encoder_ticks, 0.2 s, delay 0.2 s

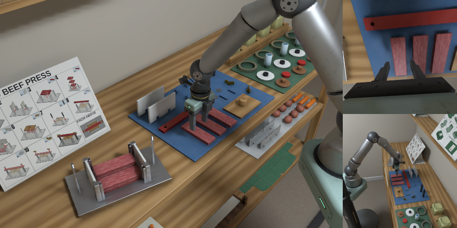R joints 39 34 5 111 -4 34 19, 435 -272 65, 0 0 -100, -77 -64 0, 55. Torso joints 582. Base. Camera 624 676 892, -7 -77 -63, -99 10 -1
2487,2439,2104,3315,1997,2439,2266,55,582,0,0,2048

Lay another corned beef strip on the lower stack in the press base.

2476,2470,2094,3314,1991,2407,2274,55,582,0,0,2048
